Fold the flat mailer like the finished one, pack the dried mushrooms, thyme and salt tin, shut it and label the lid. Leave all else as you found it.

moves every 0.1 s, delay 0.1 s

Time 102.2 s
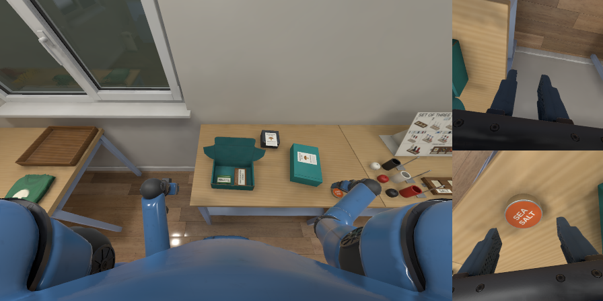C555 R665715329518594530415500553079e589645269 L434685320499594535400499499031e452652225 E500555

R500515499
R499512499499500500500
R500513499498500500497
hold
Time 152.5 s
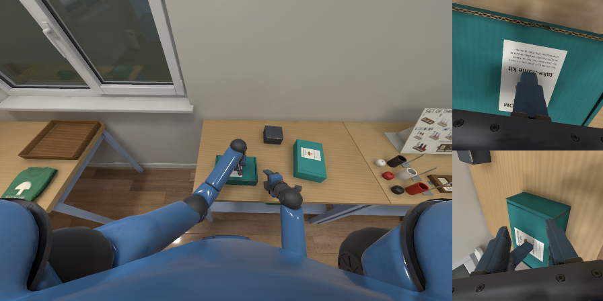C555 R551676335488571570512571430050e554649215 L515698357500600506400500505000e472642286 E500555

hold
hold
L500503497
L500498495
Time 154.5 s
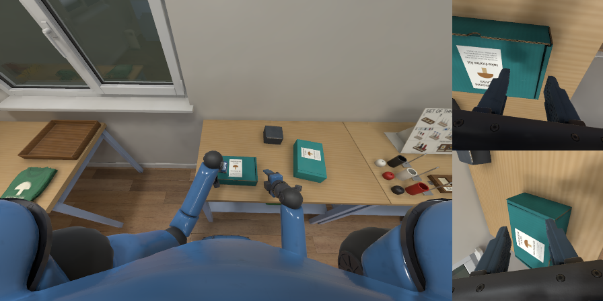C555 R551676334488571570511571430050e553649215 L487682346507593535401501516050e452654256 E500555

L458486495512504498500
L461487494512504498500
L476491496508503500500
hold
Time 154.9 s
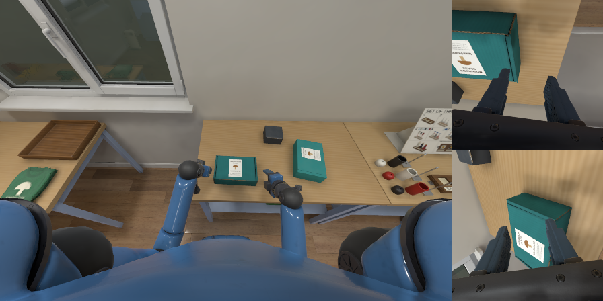C555 R551676335488571570512571430050e553649215 L471676344511586549403500522050e447655243 E500555

hold
hold
hold
hold
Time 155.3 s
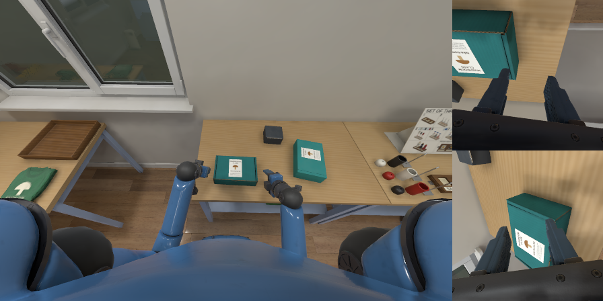C555 R551676334488571570511571430050e553649215 L471676343511587549403499522050e446655242 E500555

R499499498 L499500499
R499499498
L500500499
hold
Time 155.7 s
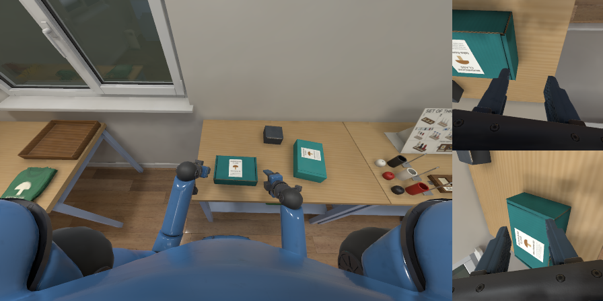C555 R551676334488571570512571430050e553649215 L471676344511586549403499522050e447655243 E500555

R500500500
hold
hold
hold
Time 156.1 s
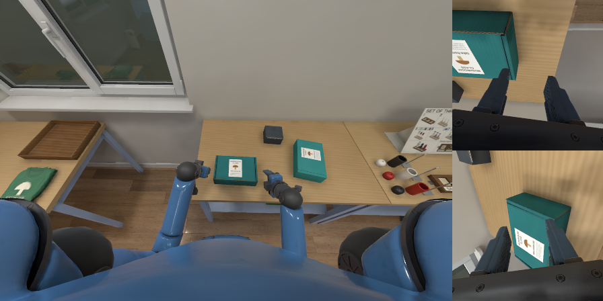C555 R551676334488571570512571430050e553649214 L471676343511587549403499522050e446655242 E500555

hold
hold
hold
hold
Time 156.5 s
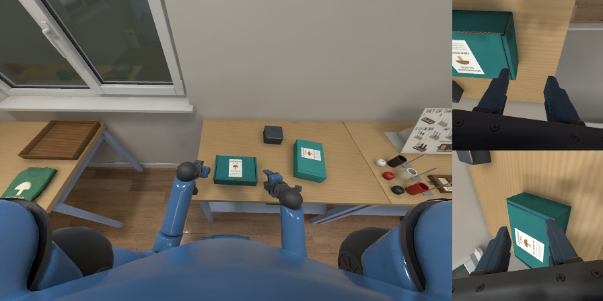C555 R551676334488571570511571430050e553649214 L471676343511587549403499522050e446655242 E500555

hold
hold
hold
hold
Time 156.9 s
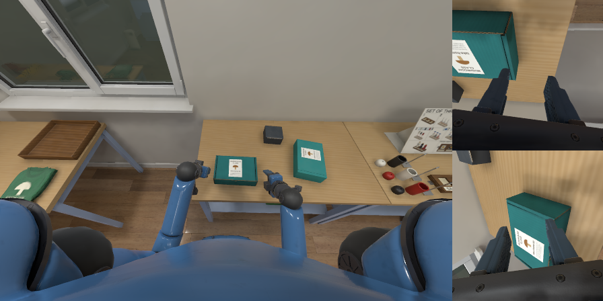C555 R551676334488571570511571430050e553649214 L471676343511587549403499522050e446655242 E500555

done
